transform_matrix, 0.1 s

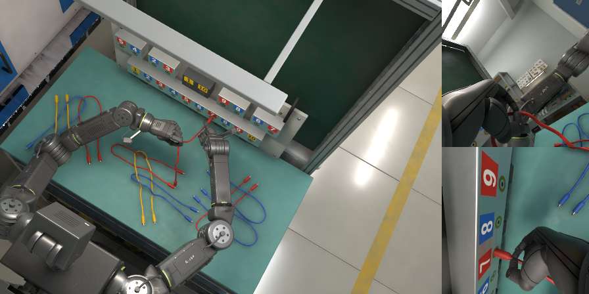R 717 -76 130, 59 78 -22, 0 -27 -96, 0, tips 15 31 90, 16 44 91, 5 38 53, -8 36 47, -18 35 43. L 539 -69 280, 10 -73 -68, -14 67 -73, 0, tips 15 -31 91, 16 -44 93, 5 -38 53, -9 -36 47, -18 -35 43. Base. Camera 19 -312 1710, 38 8 -92, 49 -86 13
right matrix: 0.808 0.001 0.590 0.717 -0.567 -0.273 0.777 -0.076 0.162 -0.962 -0.219 0.130; gripper: 0.000; thumb: 0.015 0.031 0.090; index: 0.016 0.044 0.091; middle: 0.005 0.038 0.053; ring: -0.008 0.036 0.047; little: -0.018 0.035 0.043
left matrix: -0.986 -0.136 0.099 0.539 -0.165 0.667 -0.727 -0.069 0.033 -0.733 -0.680 0.280; gripper: 0.000; thumb: 0.015 -0.031 0.091; index: 0.016 -0.044 0.093; middle: 0.005 -0.038 0.053; ring: -0.009 -0.036 0.047; little: -0.018 -0.035 0.043
base: 0.000 0.000 0.000

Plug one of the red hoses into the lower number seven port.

right matrix: 0.807 0.001 0.590 0.725 -0.567 -0.273 0.777 -0.076 0.161 -0.962 -0.220 0.132; thumb: 0.018 0.053 0.075; index: 0.022 0.023 0.074; middle: 0.005 0.037 0.053; little: -0.018 0.034 0.044
left matrix: -0.986 -0.138 0.097 0.541 -0.165 0.667 -0.726 -0.069 0.036 -0.732 -0.681 0.279; thumb: 0.017 -0.047 0.081; index: 0.020 -0.028 0.080; ring: -0.009 -0.036 0.046
